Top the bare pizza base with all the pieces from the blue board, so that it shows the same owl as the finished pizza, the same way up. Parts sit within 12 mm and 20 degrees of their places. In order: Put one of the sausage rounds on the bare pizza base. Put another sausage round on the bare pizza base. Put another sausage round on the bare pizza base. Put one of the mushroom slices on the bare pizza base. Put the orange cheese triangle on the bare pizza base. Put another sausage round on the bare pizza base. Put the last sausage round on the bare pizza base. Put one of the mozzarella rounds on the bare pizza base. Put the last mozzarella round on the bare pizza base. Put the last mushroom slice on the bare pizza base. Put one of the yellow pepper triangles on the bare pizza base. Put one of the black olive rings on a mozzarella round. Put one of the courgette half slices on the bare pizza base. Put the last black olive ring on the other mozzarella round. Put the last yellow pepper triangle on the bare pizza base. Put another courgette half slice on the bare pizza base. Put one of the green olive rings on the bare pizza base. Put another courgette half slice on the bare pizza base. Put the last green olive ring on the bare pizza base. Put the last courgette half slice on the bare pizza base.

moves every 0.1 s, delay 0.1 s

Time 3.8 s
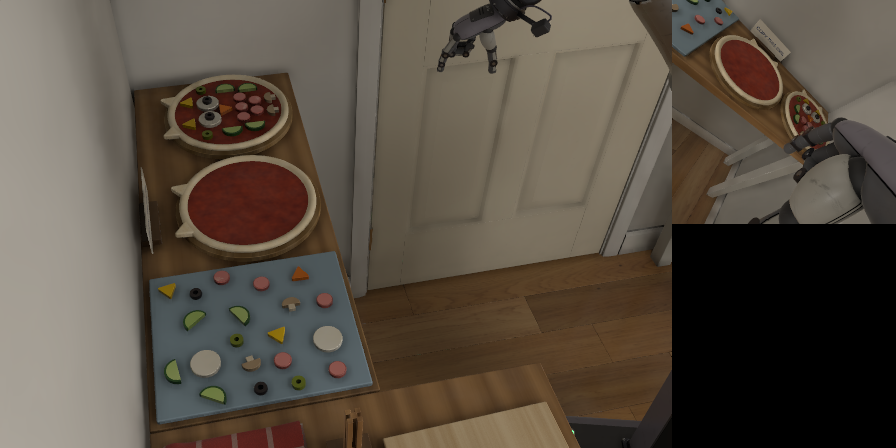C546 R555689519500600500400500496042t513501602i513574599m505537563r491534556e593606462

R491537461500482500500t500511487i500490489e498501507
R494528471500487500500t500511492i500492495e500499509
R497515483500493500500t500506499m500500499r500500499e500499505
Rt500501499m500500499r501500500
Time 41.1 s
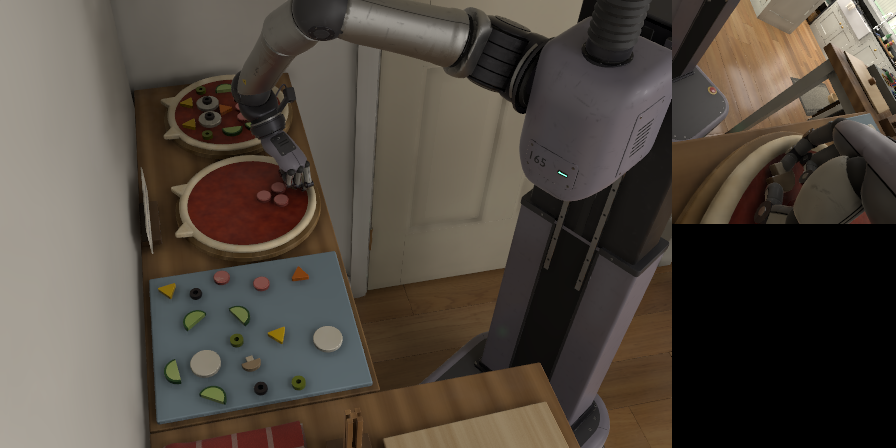C546 R481739506500600500567500426007t515525590i515552591m505538553r491536546e496637490

hold
Rt500502500i500497499
Rt499500500i500499500
Rt500498500i500502500
Rt500497500i500503499
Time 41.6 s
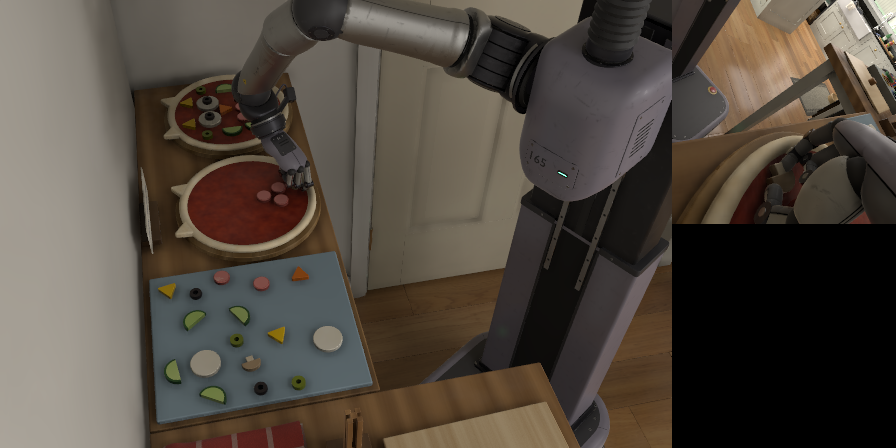C546 R481739506500600500567500425009t514524590i515554592m505538553r491536546e496637490

Rt500496500i500504500
Rt499494500i499507500m500499502r500499502
Rt500496500i499505500m500500505r501498505
Rt500498500m500500505r501498506
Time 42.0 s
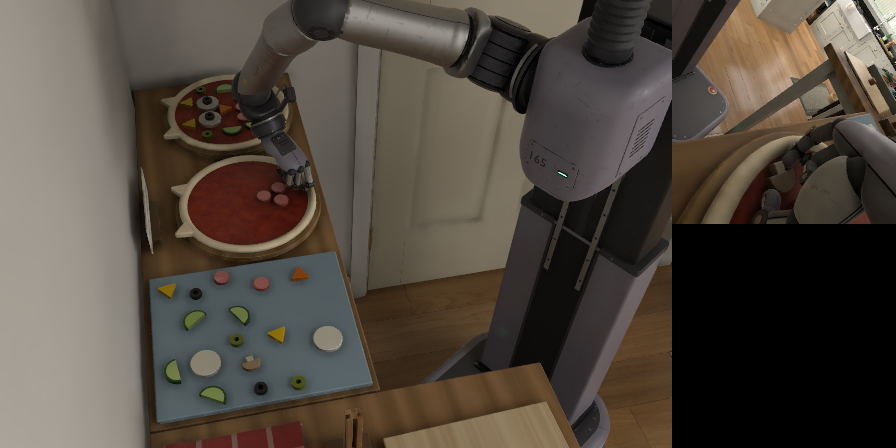C546 R481739506500600500567500425018t514518590i514560591m505537556r492534550e496637490

Rm500500505r500499505
Rm500500504r500500504
R501498499m500499504
R501496499r500500502
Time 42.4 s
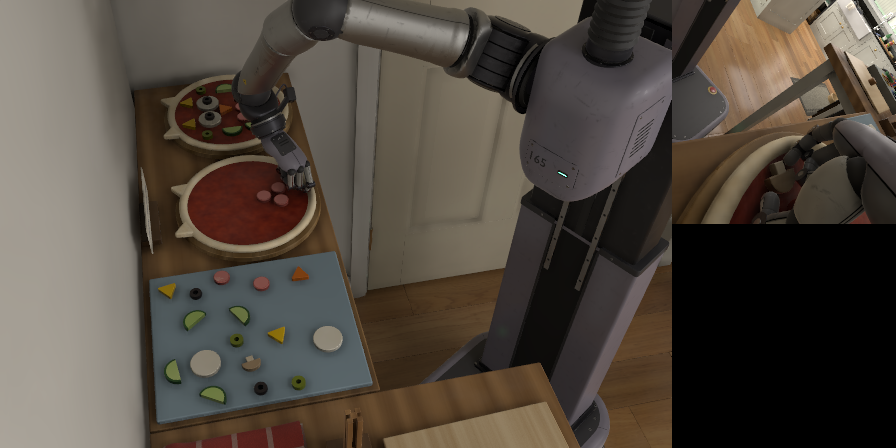C546 R481739506500600500567500426018t514518590i514560591m505537561r492534554e496637490

R501492499m500500501
R501488500
R501484495500501500500
R502481486500504500500
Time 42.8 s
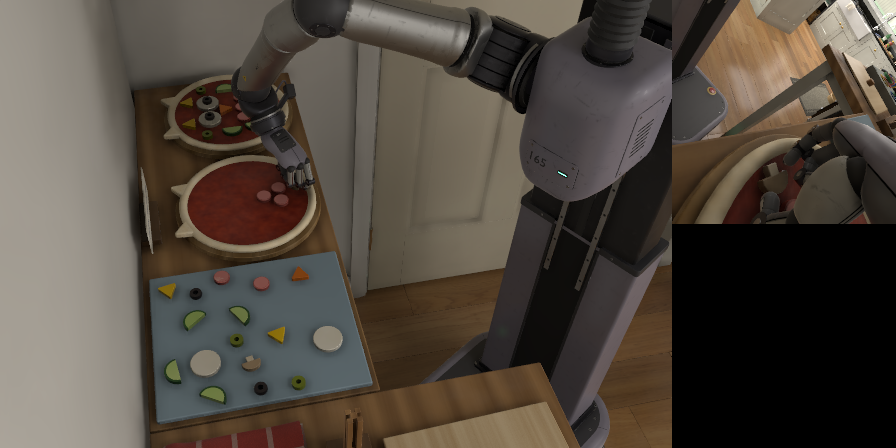C546 R481736505500600500567500425018t514518590i514560591m505537562r492534555e497635489

R503482470500509500500
R504486454500514500500
R505491440500518500500
R505496432500520500500e514482475
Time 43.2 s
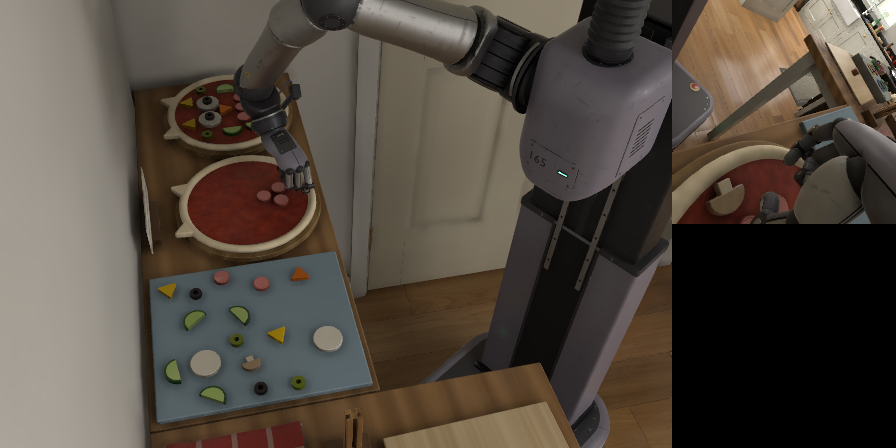C546 R482731492500600500556500417018t514518590i514560591m505537562r492534555e501628482

R506498428500521500500
R506499427499522500500
R506499431499521500500
R505501437499519500500
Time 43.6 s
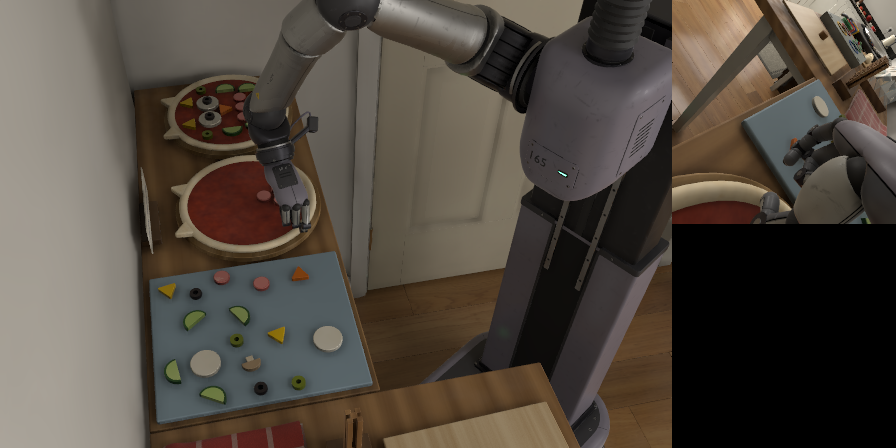C546 R484731468500600500534500406018t514518590i514560591m505537562r492534555e506623473

R504504449500515500500
R503509463500511500500
R503510477500507500500
R502507489
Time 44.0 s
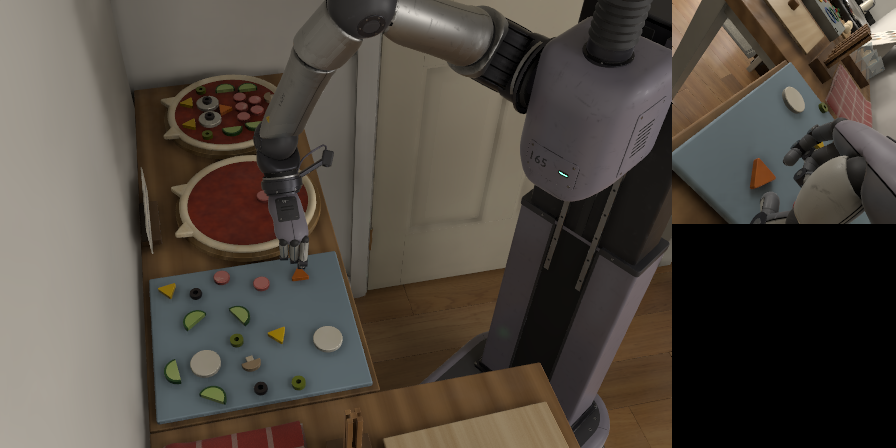C546 R485733454500600501519501402018t514518590i514560591m505537562r492534555e508623468

hold
hold
hold
R501506499
R501512499
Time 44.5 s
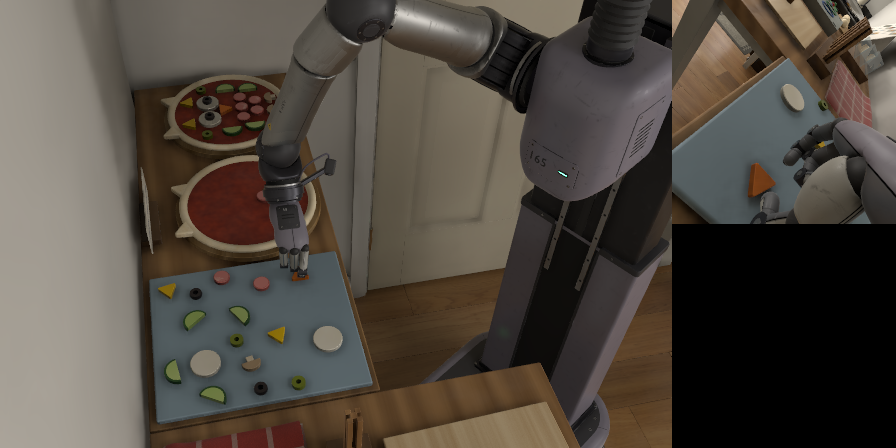C546 R485734453500600500518500402018t514518590i514560591m505537562r492534555e508624467

R501517499
R501517500
R501514500
R501509500
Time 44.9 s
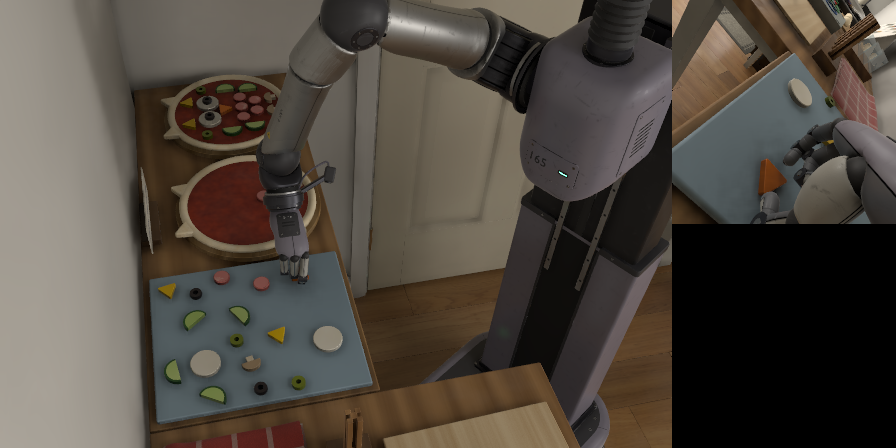C546 R485740453500600500518500402018t514518590i514560591m505537562r492534555e505628467

hold
hold
hold
Rt500504500i500496500
Rt500505500i500495500
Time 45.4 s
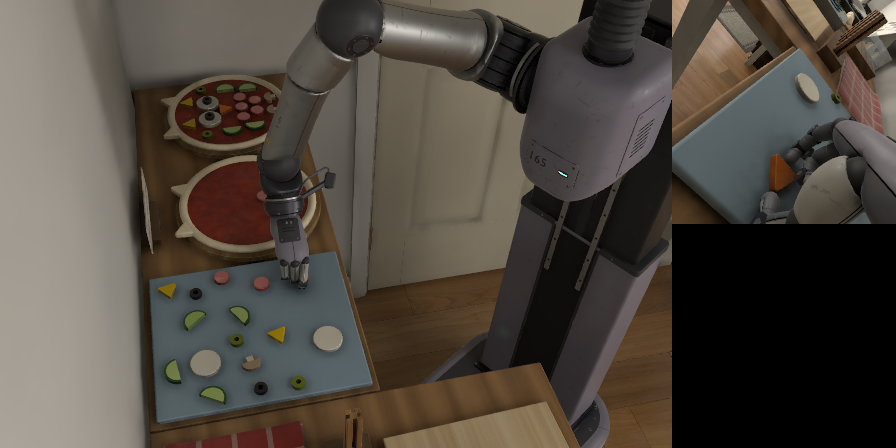C546 R485741453500600500518500402018t514518590i514560591m505537562r492534555e505629467

R501500499
Rt500501500i500499500
Rt500500499i500498499
Rt501503498i501496498m500500497r500500498
R501499500t501504498i501495498
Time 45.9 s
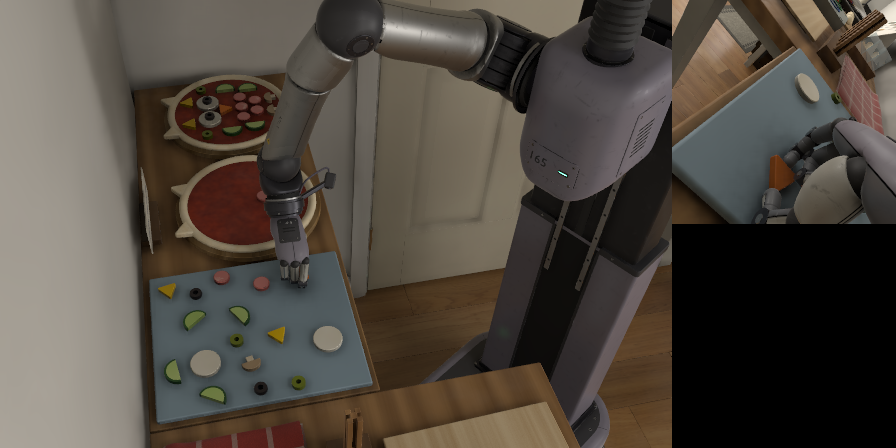C546 R485741453500600500518500402013t514521590i514556591m505537562r492534555e505630467

R501497500t501505499i501495499m500500497r500500497
R502495500t500505499i501494499m500500497
R502491500r500500498
R501487500t500505499m500500497r500500498e504490505
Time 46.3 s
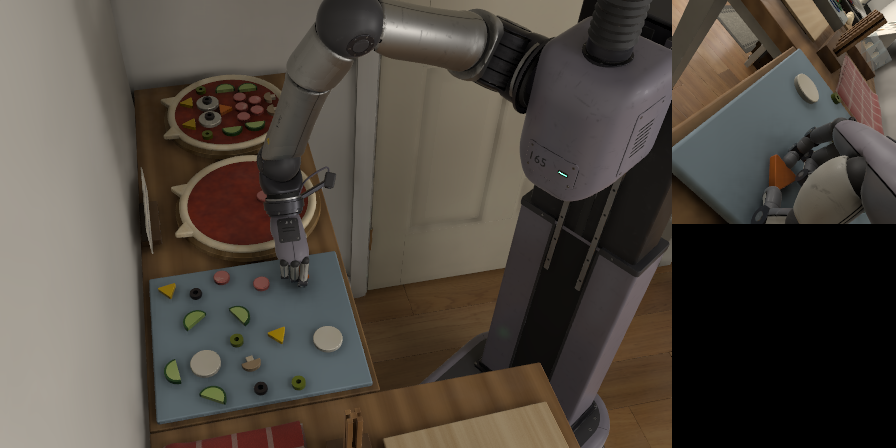C546 R485741453500600500518500402011t515522590i515555591m505537558r492534552e505629467

R501485500r500500498e505488505
R501485500e505489504
Rm500500498r500500498e504492500
R501494500
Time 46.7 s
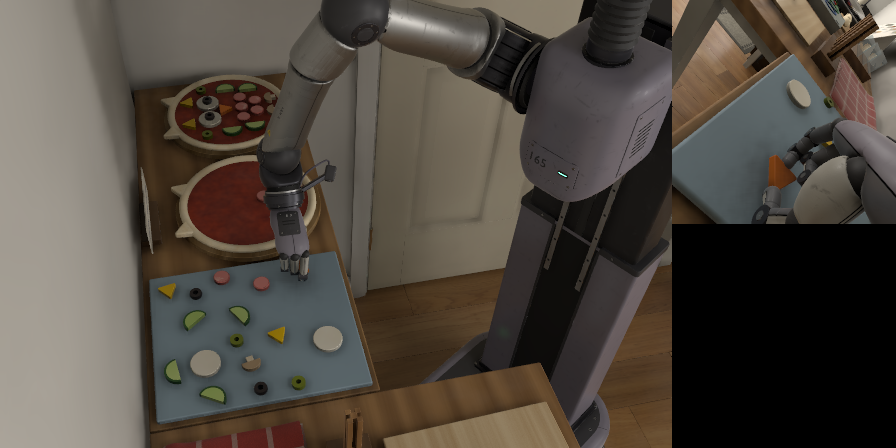C546 R485736453500600500518500402011t515522590i515555592m505537555r492534550e507625469

hold
Rm500501498r500501498
hold
hold
R496492507500497500500
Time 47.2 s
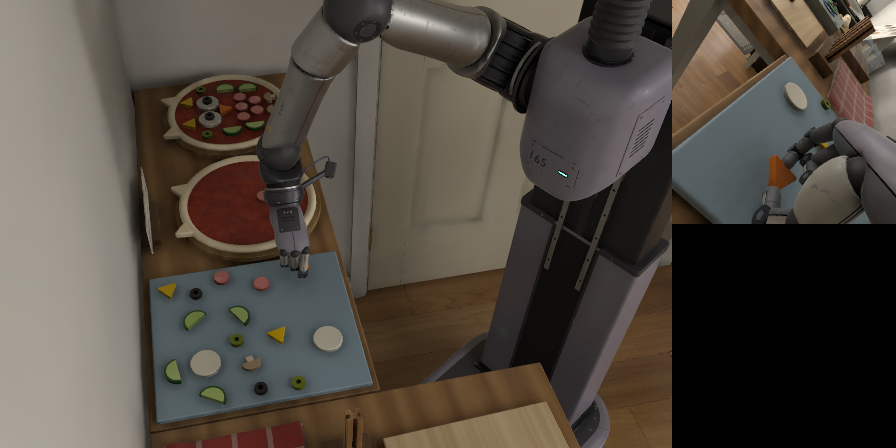C546 R485735453500600500518500402011t515522590i515555592m505538552r492535547e507624468

R490486516500494500500i501494497r500501500
R481484531500488501500
R474488543500484500500
R468493552500481500500
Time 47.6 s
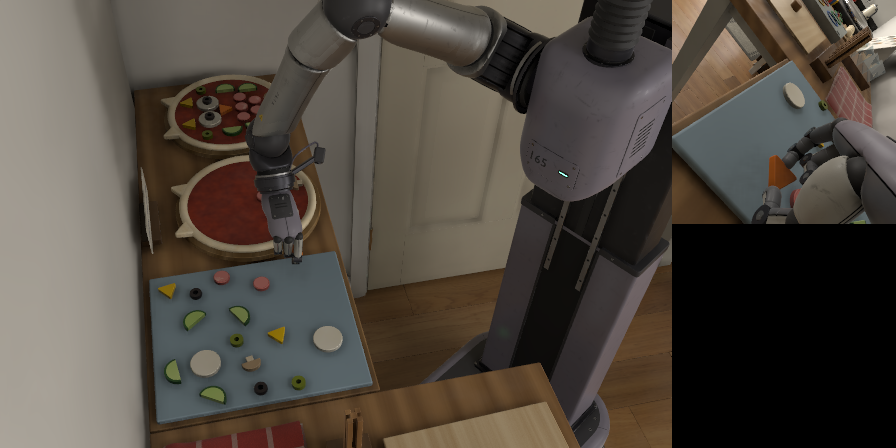C546 R478731463500600500532500405011t515522591i515555591m505538552r492536547e506624471

R465497556500479500500
R465498558500479500500
R465499557500479500500
R468500553501480500500
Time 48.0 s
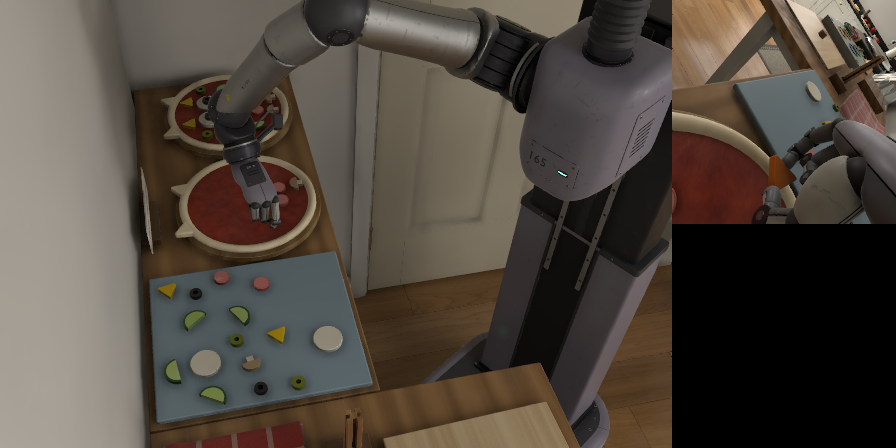C546 R467730480500600499551499414011t515522591i515555591m505538552r492536547e499633479

R472502547501483501500
R479506536501487501500
R486510524500491501500
R493513513e494520514
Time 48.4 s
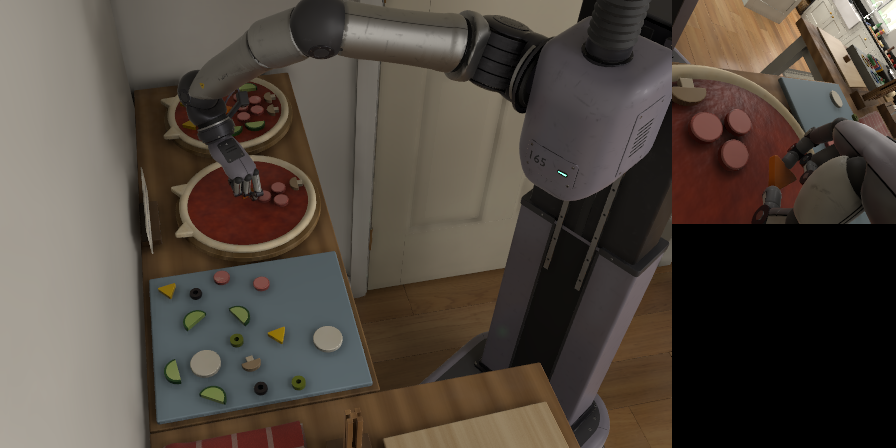C546 R458733494500600500566500425011t515522591i515555591m505538552r492536547e494644486

R497513505
R500513501
R501511499
R501510499
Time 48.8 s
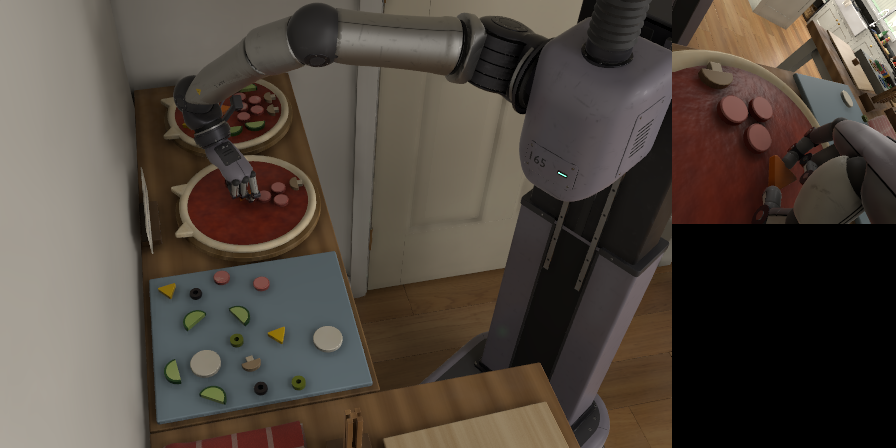C546 R458737495500600500567500426011t515522591i515555591m505538552r492536547e493648488

R501506499
R501503500
hold
hold
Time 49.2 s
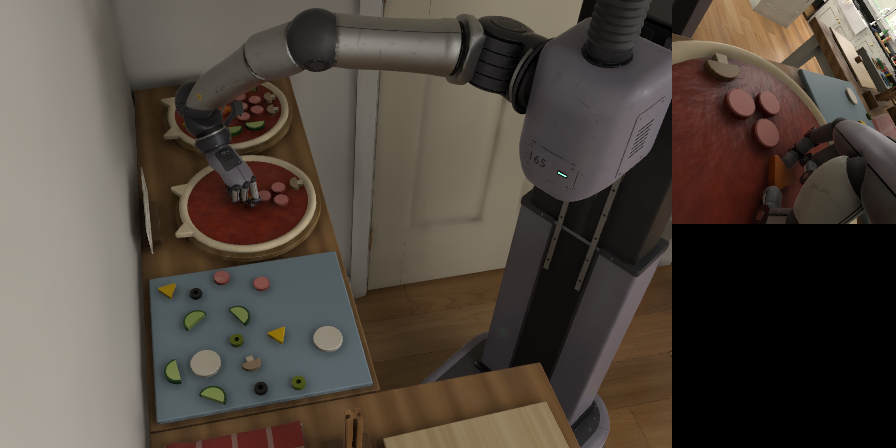C546 R458739495500600500567500425011t515522591i515555591m505538552r492536547e493649489

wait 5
Rt500503499i500497499
R501498499t499500500i500499500
Rt500498500i500501500
Rt500497500i500503499
Rt500496500i500504500
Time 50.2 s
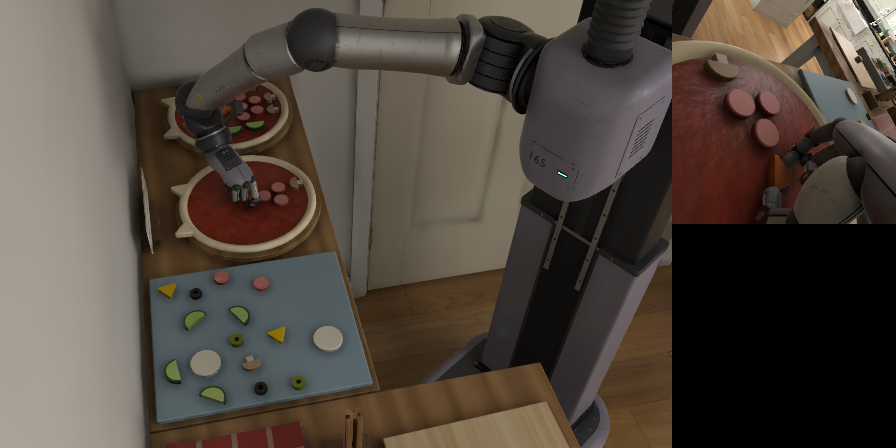C546 R458739495499600500567500426014t514521591i515557592m505538552r492536547e493649488

Rt500496500
Rt500498500i500503500m500499503r500499502
Ri499502500m500499506r500499504
R501498500m500499507r500498505
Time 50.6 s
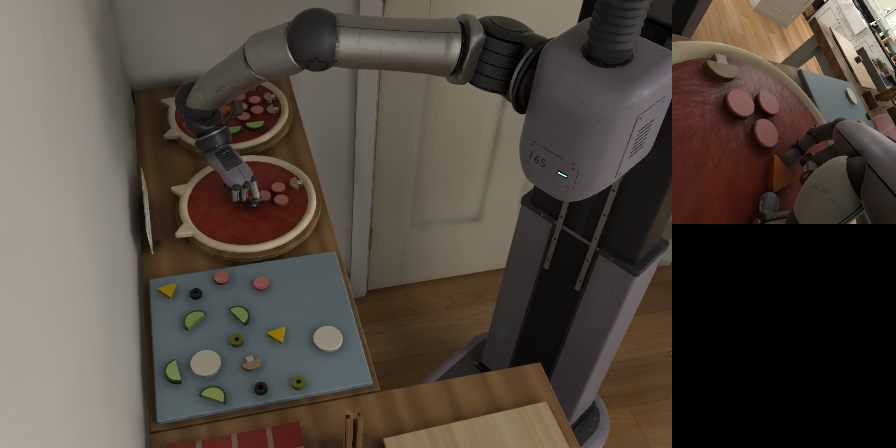C546 R458739495499600500567500426019t514517591i515561592m505537554r492535548e493649488

R501496500m500500506r500499505
R501492500m500500504r500500504
R502488500r500500503
R501484494500503500500
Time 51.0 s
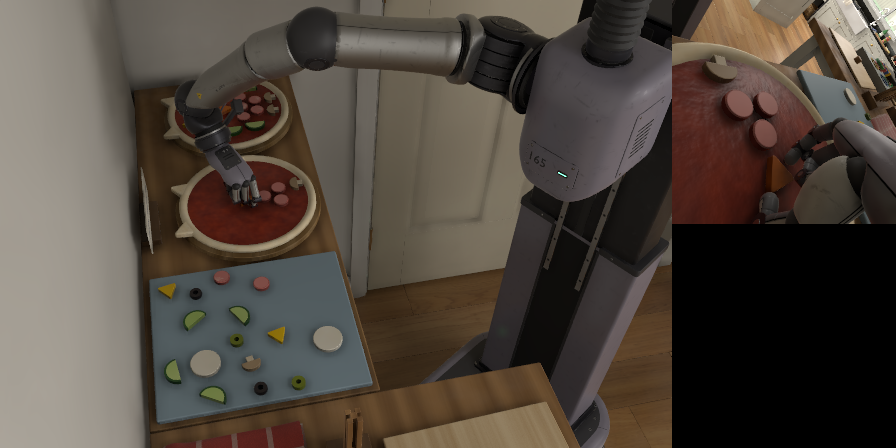C546 R458737495500600500567500426019t514517591i514561592m505537561r492534555e493648488

R499481484500508500500m500500501
R497482467500517500500
R495486449500527500500
R493491434500536500500e510477476
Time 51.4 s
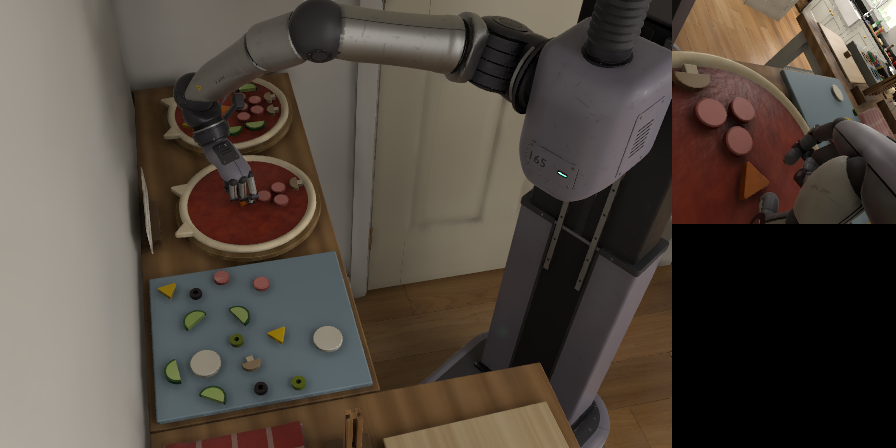C546 R457732489499600500558500418019t514517591i514561592m505537562r492534555e495641484

R492495424500541500500
R492497425500541500500
R493500431499538500500
R495504443499531500500
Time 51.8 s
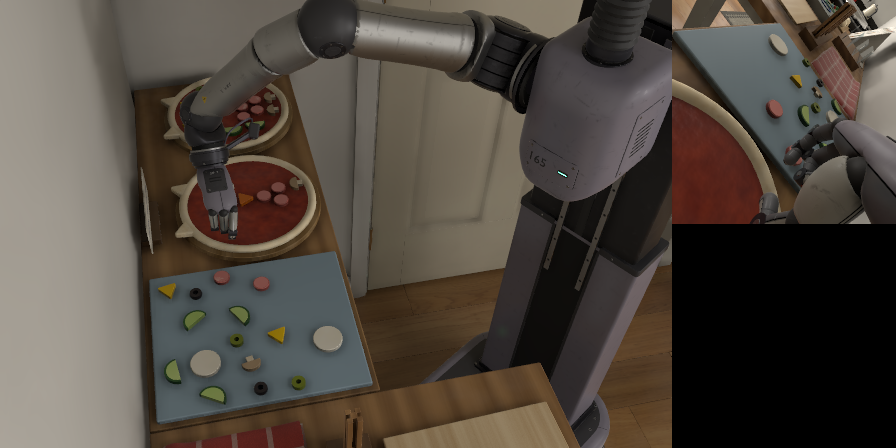C546 R454730461500600500510500401019t514517591i514561592m505537562r492534555e500635474

R496509458499523500500
R498510474500514500500
R499507488500507500500
hold
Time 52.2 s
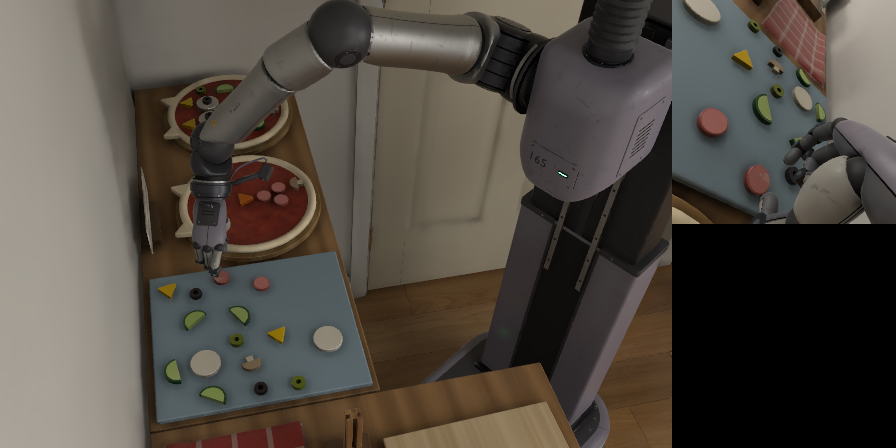C546 R452734450500600500489500401019t514517591i514561592m505537562r492534555e502635468

hold
hold
R501505500
R501512499
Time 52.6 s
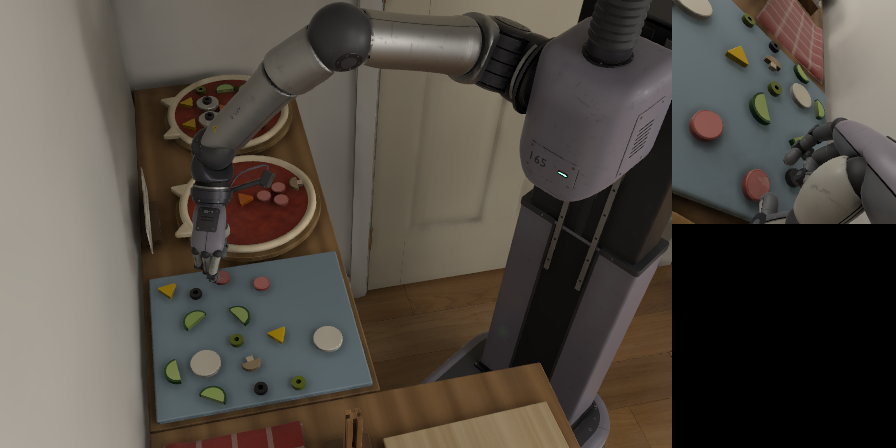C546 R452734450500600500488500401019t514517591i514561592m505537562r492534555e502636468

R502517499
R502517500
R501513500
R501509500
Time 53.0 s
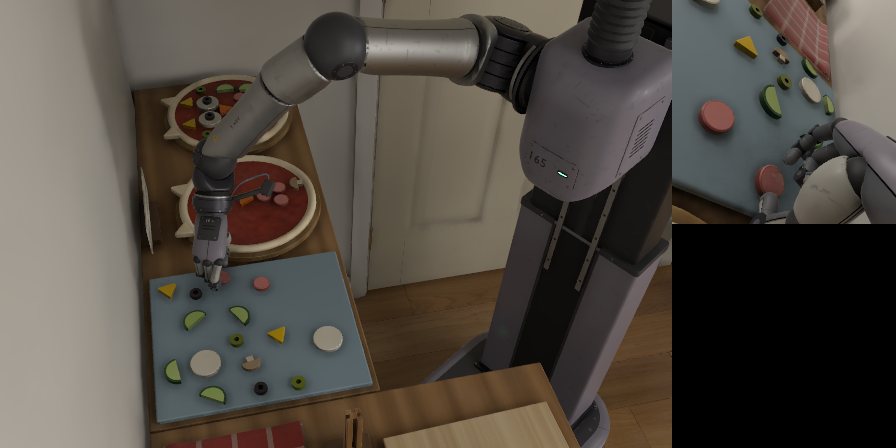C546 R452740450500600500488500401019t514517591i514561592m505537562r492534555e500640468

hold
hold
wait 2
Rt500505500i501495500
R501500500
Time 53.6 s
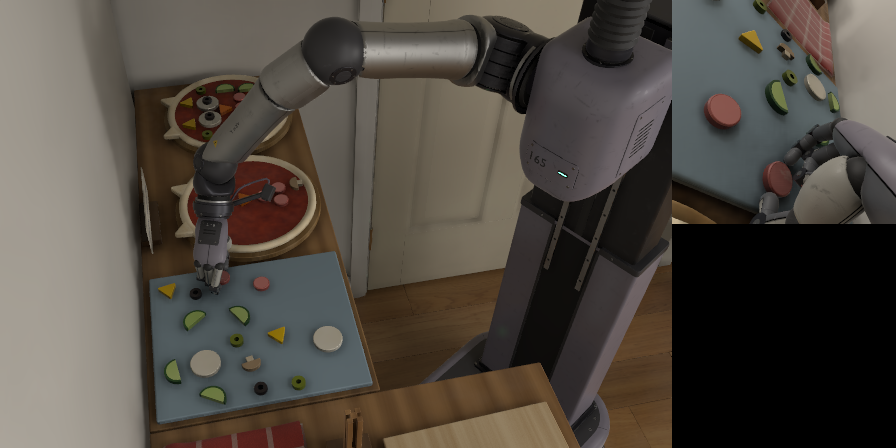C546 R453741450500600500488500401018t514518591i514560592m505537562r492534555e500641469

Ri501495500
Rt500501500i500499500
Rt500500499i500498499m500500499
Rt500503498i500495498m500500497r500500498
R501498500
R501496500t500505499i501494498m500500497r500500497
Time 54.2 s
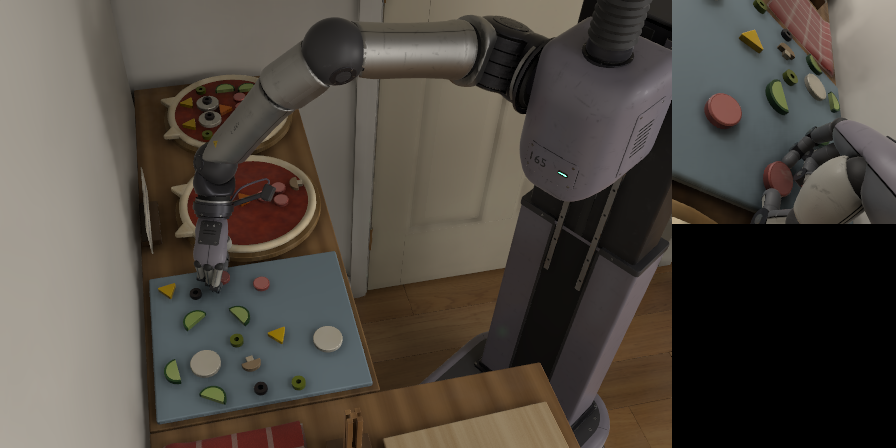C546 R452741450500600500488500401012t514521590i514556591m505537560r492534554e500641469

R501492499t500505499m500500497
R502488499i501494498r500500498
R503485505500503501500t501506498m500500497r500500498
R505482515500508500500r500500498e504478510
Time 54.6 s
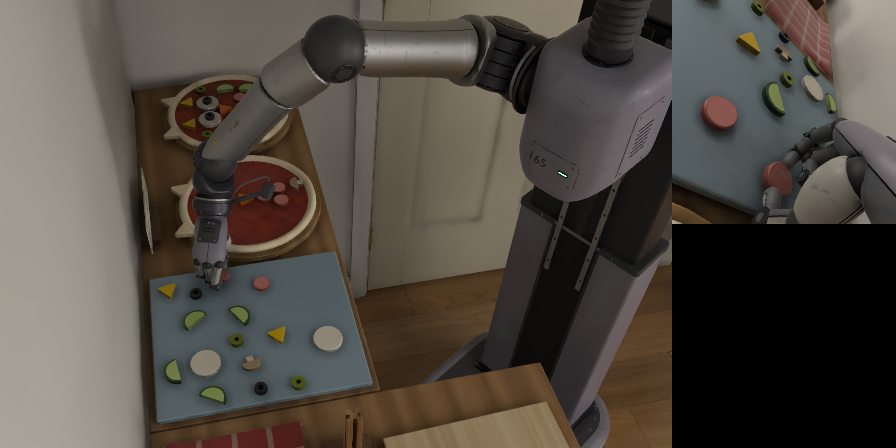C546 R453739450500600500488500401012t514522590i514555591m505537557r492534552e501639468

R508479530500517500500
R512478548500526500500m500500498r500500498
R516481562500534500500
R519488570500538500500
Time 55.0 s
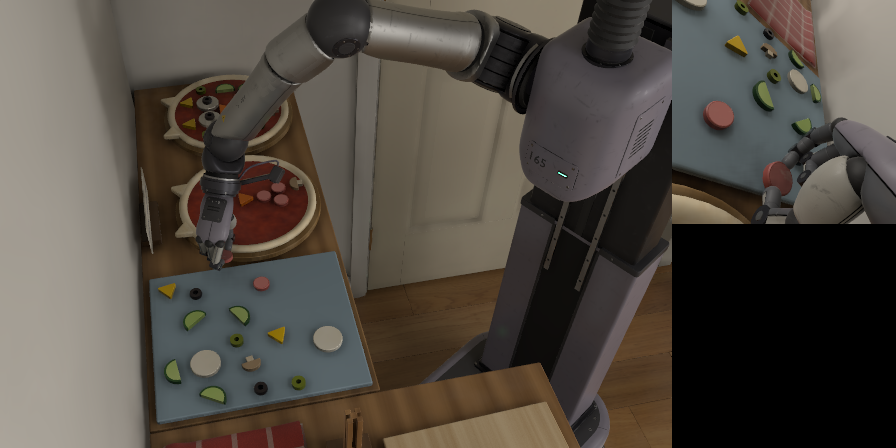C546 R455732461500600500468500405011t515522590i514556591m505537554r492534549e503627476

R520494573500540500500t500505498m500501499r500501499
R520498575500541500500
R519500571500539499500
R518501565500536499500r500501499
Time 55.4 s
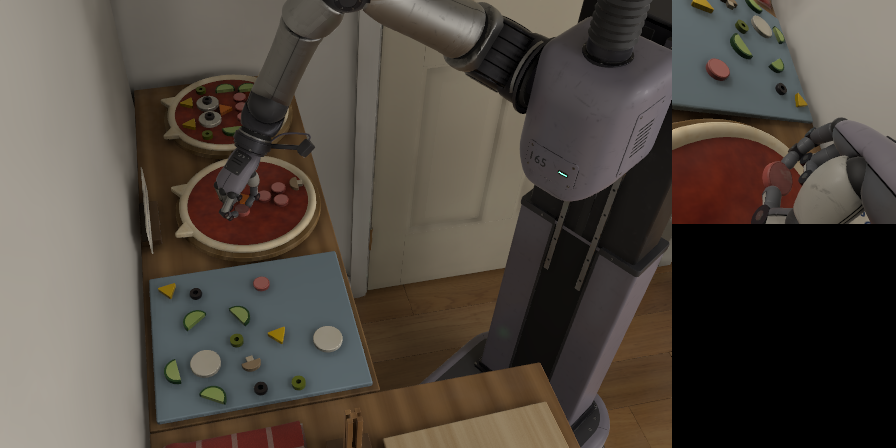C546 R461730486499600499428499430012t515522590i514556591m505538553r492535548e504621487

R514504552501529500500
R510508538501522500500
R506512523501513500500
R504514512
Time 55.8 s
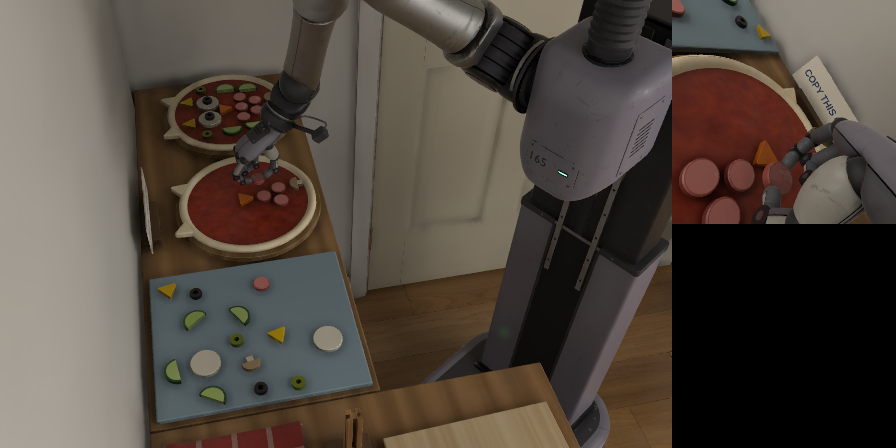C546 R465732503500600500409500458012t515522590i514556591m505538553r492536547e503622492

R502513504
R501513500
R501510499
R500508499
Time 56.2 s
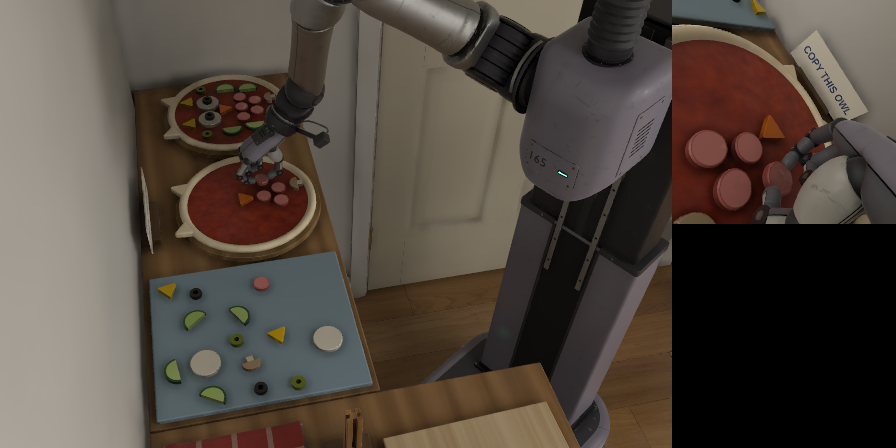C546 R465737505500600500408500461012t515522590i514556591m505538553r492536547e501625493

R501505499
hold
R501500500500501500500
hold
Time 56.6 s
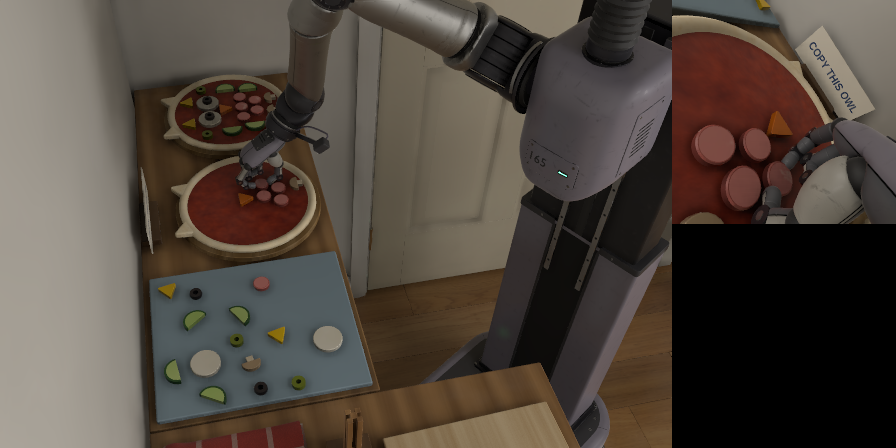C546 R465739505500600500408500460012t515522590i514556591m505538553r492536547e500627493

hold
Rt500503499i501495499
Rt500501500i500498500
R501499499t500499500i500501500
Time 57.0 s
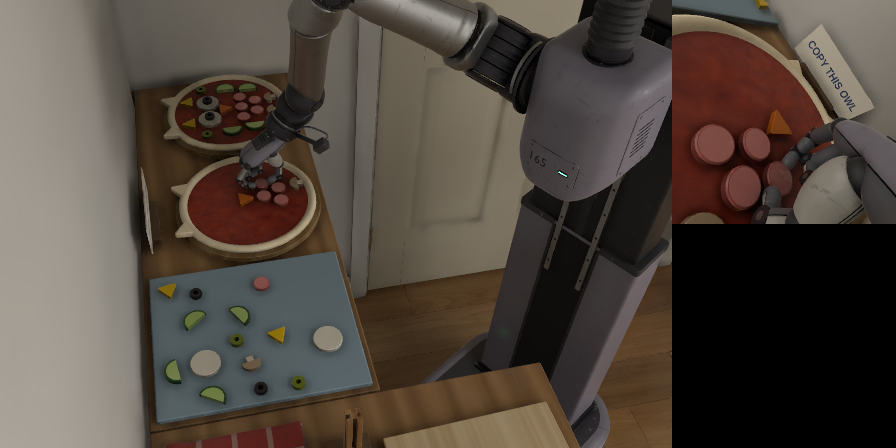C546 R465739505500600500408500461012t515522591i515556592m505538553r492536547e500627493

Rt500498500i500502500
Rt500496499i500503499
Ri499503499
Rt499497500i499503500
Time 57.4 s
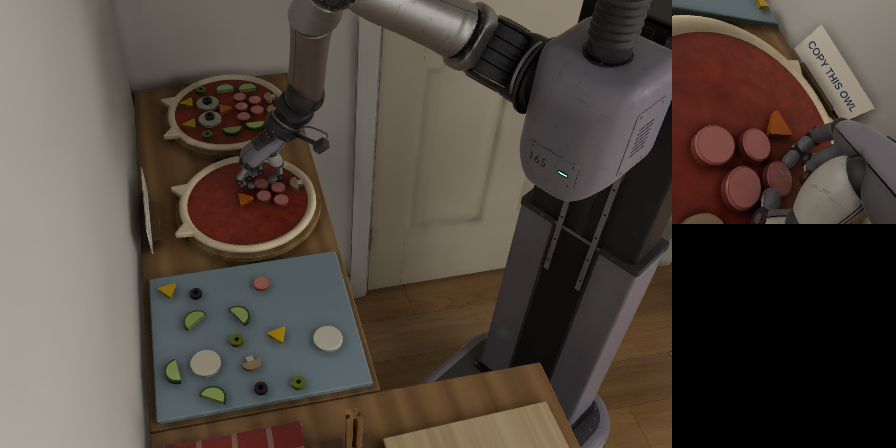C546 R465739505500600500408500461017t515519590i514559591m505538553r492536547e500627493

Rt499499500m500499504r500499504
Ri500501500m500500505r500498505
R501497500m500500505r500498505
R501494500m500500505r500500504
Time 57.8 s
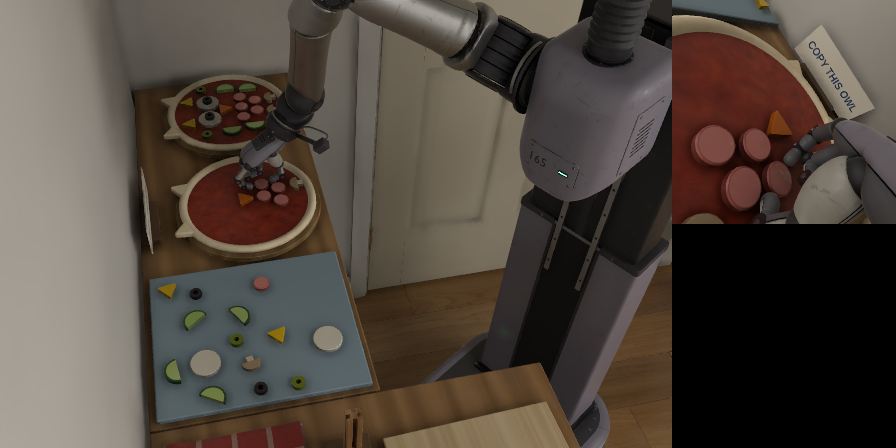C546 R465739505500600500408500461019t514517590i514561591m505537558r492534552e500626493

R501490500m500499504r500500503
R501486498
R501482489500502500500
R502481477500506500500m500500501
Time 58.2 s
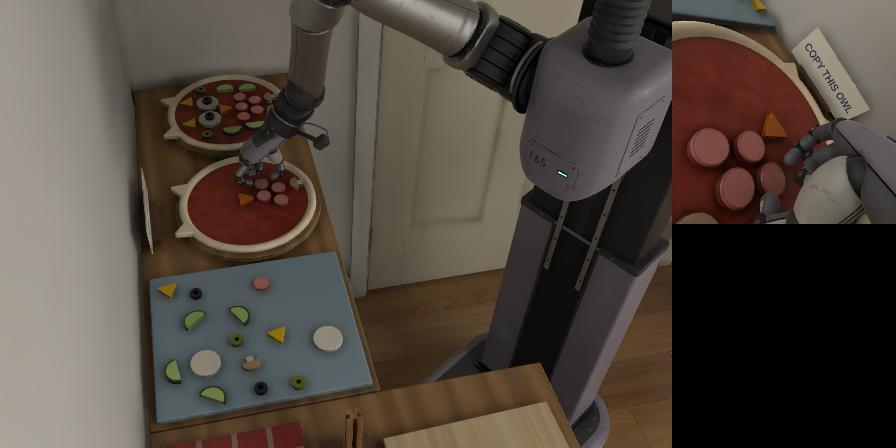C546 R465735504500600500408500461019t514517590i514561591m505536562r492534555e502623492

R503483457500511500500
R504488441500515500500
R505493429500518500500
R506497423500520500500
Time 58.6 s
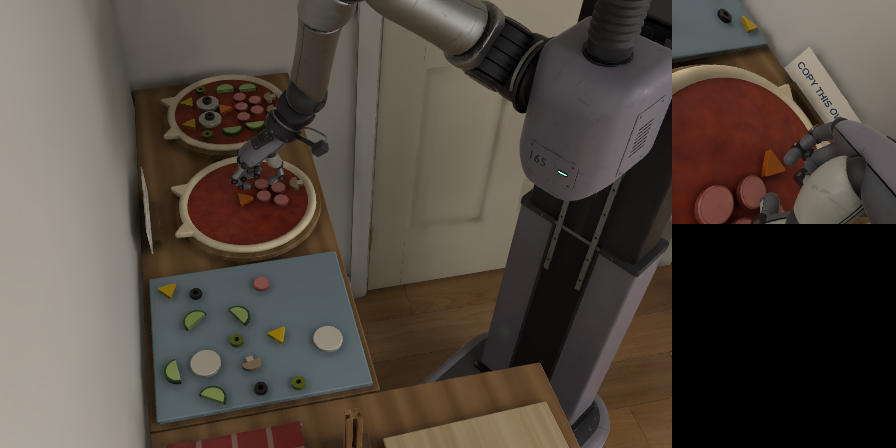C546 R466730487500600500403500476019t514517590i514561591m505536562r492534555e509618476

R507500421500520500500
R508500422500520500500
R508501428500519500500
R507503437500517500500
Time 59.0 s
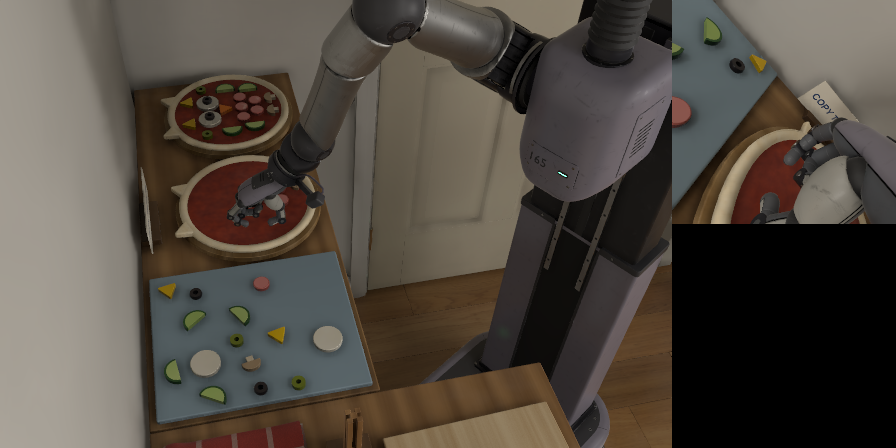C546 R468730464500600500400500496019t514517590i514561591m505536562r492534555e523621451

R505507451500513500500
R504511466499508500500
R502509481499504501500
hold
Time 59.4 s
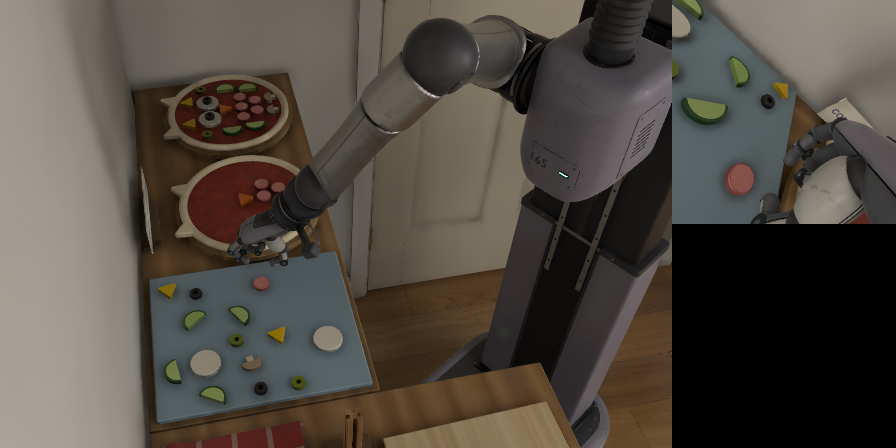C546 R470733448500600500401500511019t514517590i514561591m505536562r492534555e533627440

hold
R501499500500500500500
hold
hold
hold
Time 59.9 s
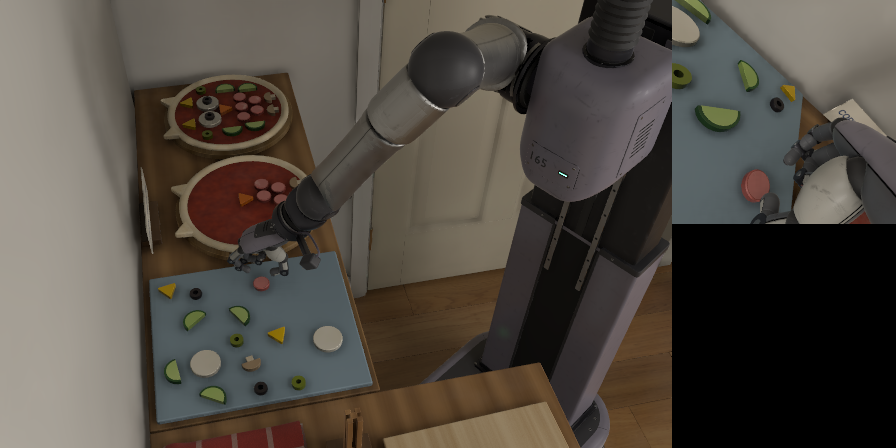C546 R470734447500600500401500512019t514517590i514561591m505536562r492534555e533628439

R500506500
R501512500
R501517501
R501517500
R501514500
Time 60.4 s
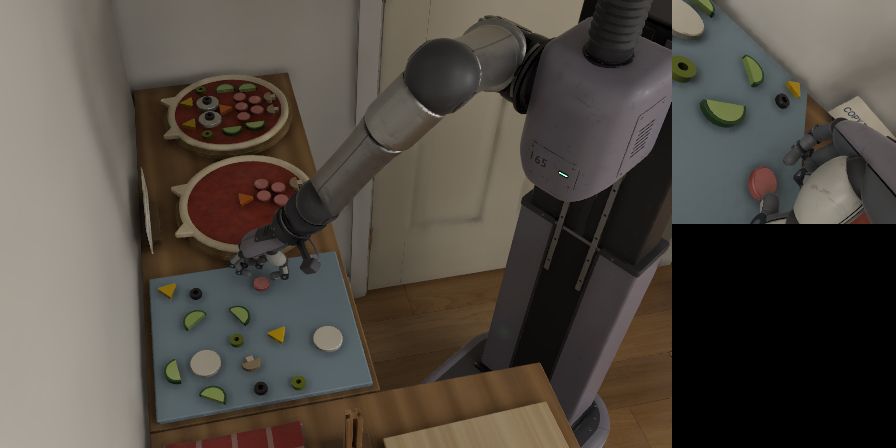C546 R470738447500600500401500512019t514517590i514561591m505536562r492534555e532632438

R501510500
hold
hold
hold
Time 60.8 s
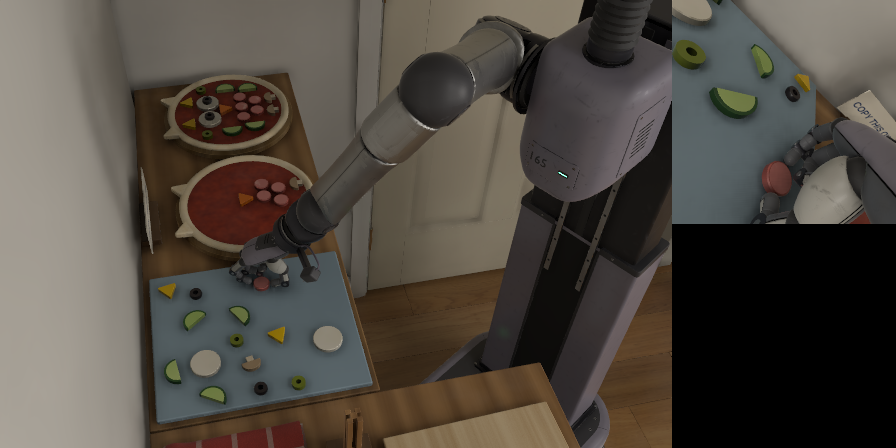C546 R470741447500600500401500512019t514517590i514561591m505536562r492534555e531634437

hold
Rt500505500i500495500
hold
Ri500495500
Rt500498500i500499500
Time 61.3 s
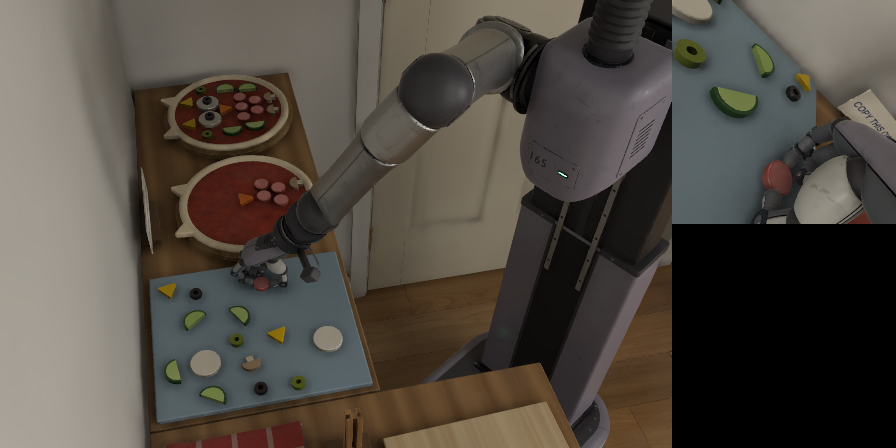C546 R470741447500600500401500512014t514520590i514557592m505536562r492534555e531634437

Rt500500499i500498499m500500499
Rt501504499i501495498m500500497r500500498
hold
R501497500t501506499i501495498m500500497r500500497
R501493500i501495499m500500497
